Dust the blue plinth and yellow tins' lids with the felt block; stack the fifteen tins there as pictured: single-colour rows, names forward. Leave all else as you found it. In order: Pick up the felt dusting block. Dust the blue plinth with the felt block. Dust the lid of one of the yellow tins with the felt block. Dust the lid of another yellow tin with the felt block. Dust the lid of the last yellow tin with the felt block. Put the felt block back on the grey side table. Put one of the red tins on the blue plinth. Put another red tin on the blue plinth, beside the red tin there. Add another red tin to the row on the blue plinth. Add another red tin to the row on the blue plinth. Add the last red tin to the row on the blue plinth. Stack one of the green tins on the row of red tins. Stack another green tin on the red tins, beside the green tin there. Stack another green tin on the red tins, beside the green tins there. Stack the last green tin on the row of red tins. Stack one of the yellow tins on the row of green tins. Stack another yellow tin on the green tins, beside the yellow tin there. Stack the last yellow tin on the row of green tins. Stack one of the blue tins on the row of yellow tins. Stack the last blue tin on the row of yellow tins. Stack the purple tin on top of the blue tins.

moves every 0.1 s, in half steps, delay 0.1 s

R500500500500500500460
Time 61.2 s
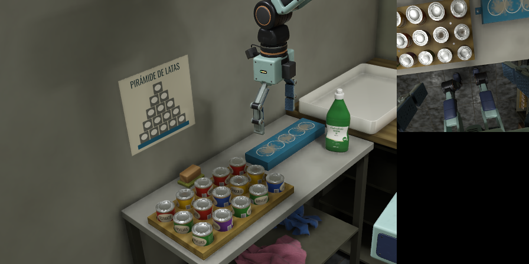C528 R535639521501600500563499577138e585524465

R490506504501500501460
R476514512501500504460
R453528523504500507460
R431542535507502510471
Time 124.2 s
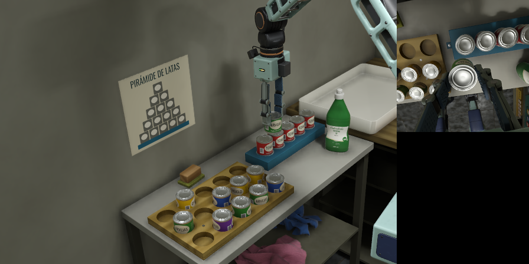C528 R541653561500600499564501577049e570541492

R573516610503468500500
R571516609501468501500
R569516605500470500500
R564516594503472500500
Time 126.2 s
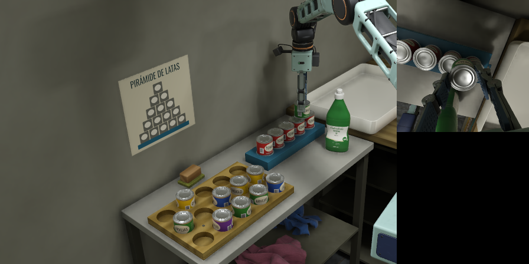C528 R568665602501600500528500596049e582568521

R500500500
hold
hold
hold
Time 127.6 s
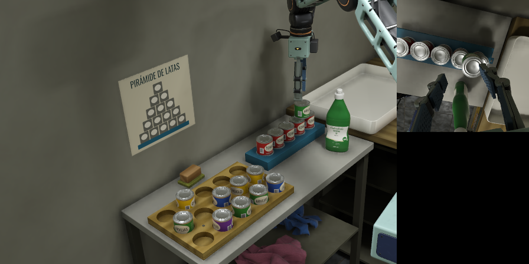C528 R564652595500600500537499593066e581556513

R438522394497540500500
R438524394497540500500
R438526394497540500500e459468437
R438526394500538500500
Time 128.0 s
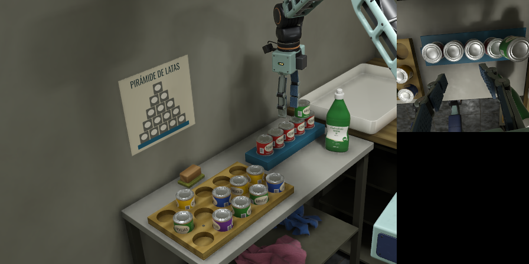C528 R551656573500600500562500578066e574545499

R438526394500538500500
R438524394497540500500
R438524394497540500500
R438526394499540499500
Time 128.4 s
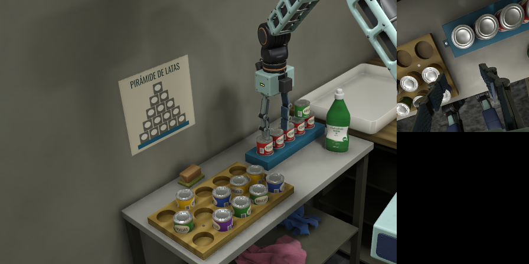C528 R538662550500600501582500557066e566540485

R439526395500540500500
R438526394499540501500
R439526392499540501500
R441524396497538500500
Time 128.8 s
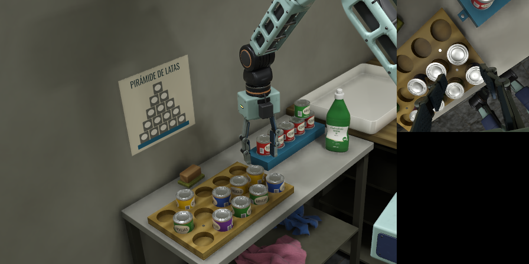C528 R524667526500600501595499530066e559538473

R445522404497536500500
R451522414499532501500
R462516437500524500500
R476510460500514500500
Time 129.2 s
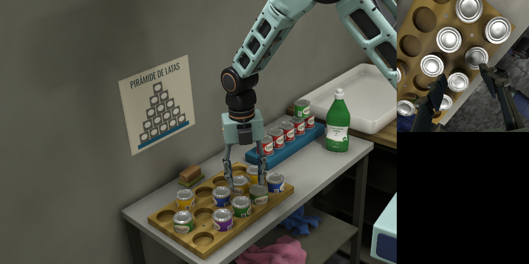C528 R513673505501600500600499503066e553539462

R488504481499506501500
R497502494499502501500
hold
hold
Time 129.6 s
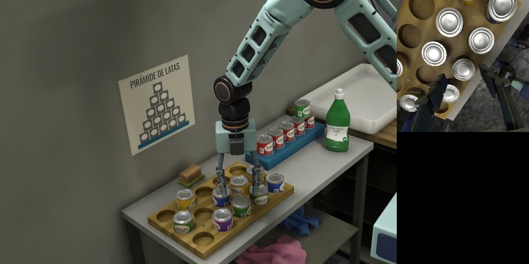C528 R509674500500600500600500496066e551539458

R503518500
R504534499
R504542499
R503538500
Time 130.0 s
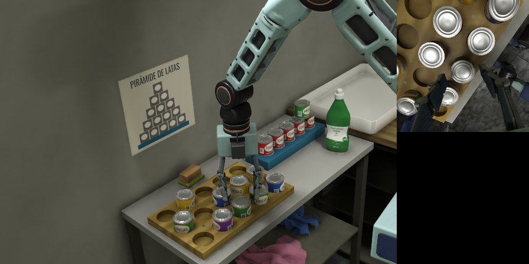C528 R510678500500600500600500496066e549541460

R500528500
R500514500499500501475
R500506500
hold
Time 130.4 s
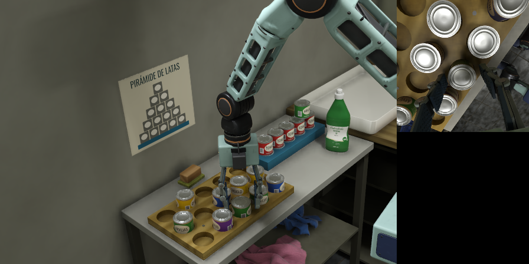C528 R510684499500600500600500496064e546544462

hold
hold
R500482500
R500458500
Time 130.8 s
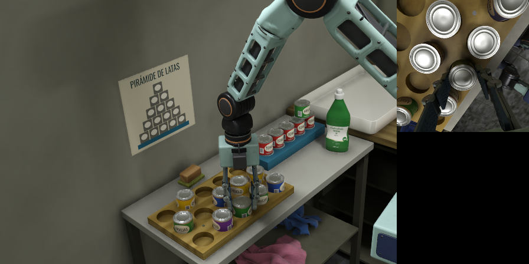C528 R510684500500600499600500496049e546544463

R500426500501500501490
R500404503
R509406519501504499500
R521422543500508497500
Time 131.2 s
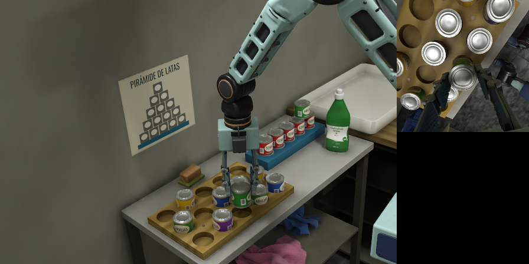C528 R510670500499600500600501496049e554537458

R538452575499514499500
R551474600499520499500e508504534
R559492612500522500500e496512545
R558498613500522500500e493516551
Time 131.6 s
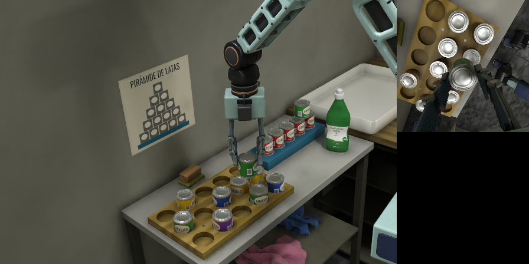C528 R518658514500600500599500486049e560534461

R559500615500522500500
R561502613501522499500
R559504612503522500500
R558504613503522500500
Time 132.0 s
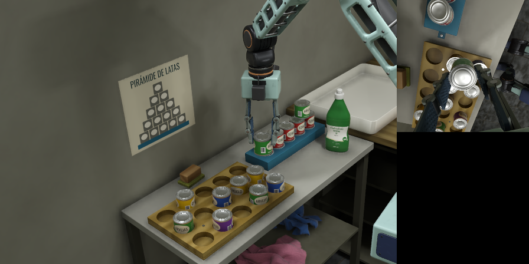C528 R530658539500600499595499470049e559538474

R558504611501522501500
R559504612503522500500
R559504612501522499500
R556502612501522499500
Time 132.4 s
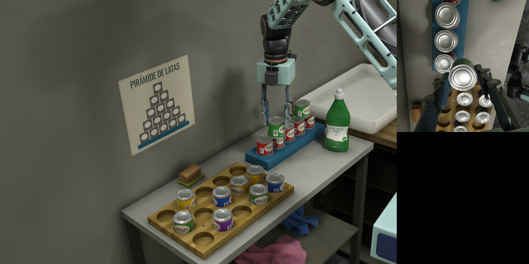C528 R543659564500600499589500454049e559546489

R554504606501520501500
R550504593501518501500
R535502566503514500500
R521500543503508500500
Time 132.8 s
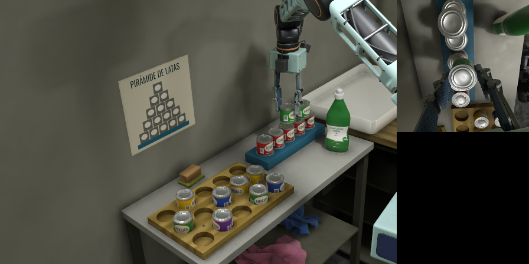C528 R555659586500600499581499441049e563559506

R509500521503504500500
hold
hold
hold
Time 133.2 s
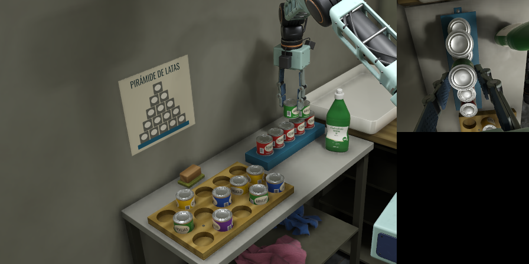C528 R558660592500600500578500438049e565562510

R503512500
R504524502
R501528501
R501522501
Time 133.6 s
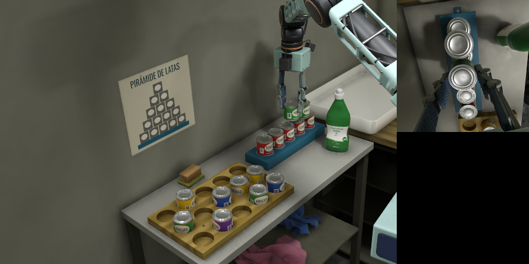C528 R558662592500600500578500438049e565563510

R501516499
R501510499
hold
hold
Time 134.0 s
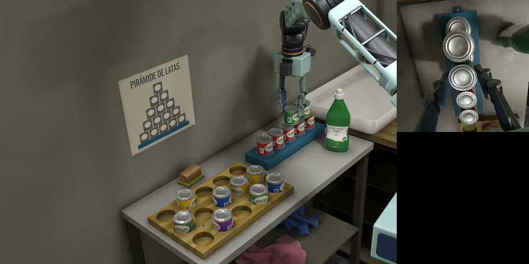C528 R558665593500600500578500438049e564564511

R500502500499500499517
R500500500
hold
hold
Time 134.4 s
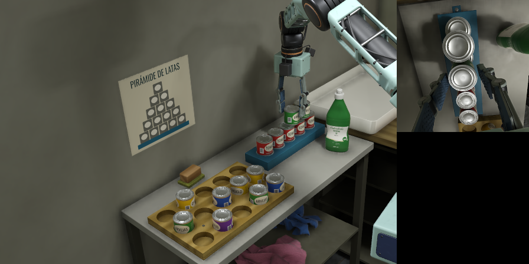C528 R558666593500600499578499438065e564565511

hold
hold
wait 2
R499482499
R497466494500502500500
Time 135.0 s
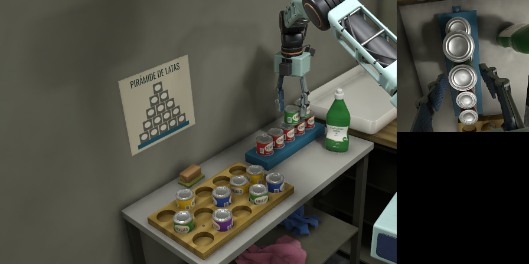C528 R558665593500600499578499438066e564565511

R488460473500508500500e488470470
R476468446500518500500e477458450
R460482417500526500500e469448430
R453494398500532500500e467446421
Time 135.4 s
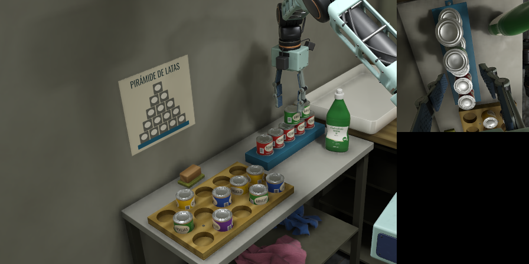C528 R554658584500600500572500431066e562558505

R449502388500536500500e468450414
R451506387499536499500e473458416
R451510384497536500500e474466417
R451514387497536500500e478472422
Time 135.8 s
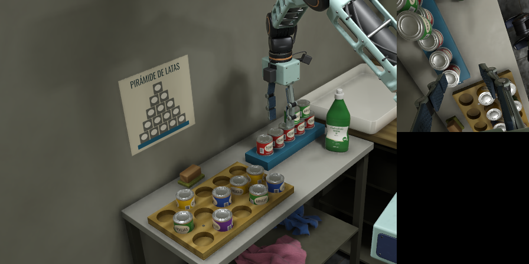C528 R544658560500600500551500414066e556547486

R449522388499536499500
R448528390499536499500
R451534390497536500500
R452538391497536500500
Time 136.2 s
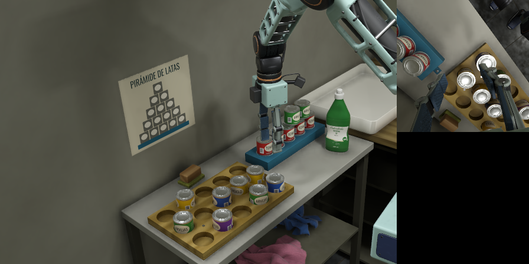C528 R533664536500600500526500404066e551542469

R455538400500534500500
R460538411500530500500
R472530436499522501500
R483520458497514500500
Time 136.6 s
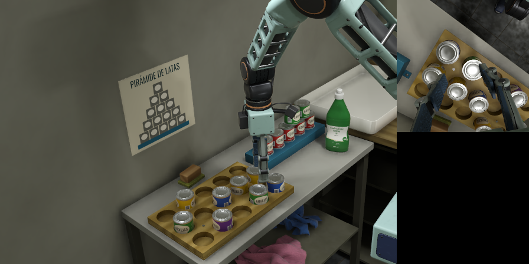C528 R524672515500600501503501400066e547542456

R492508483
R497502494499502501500
hold
R500500500500500500500
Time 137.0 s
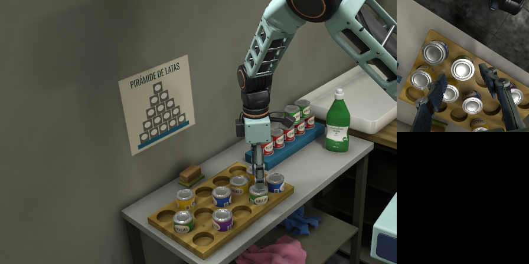C528 R523674511500600500498500400066e546543453

hold
R500500500
R501502501
R500518500
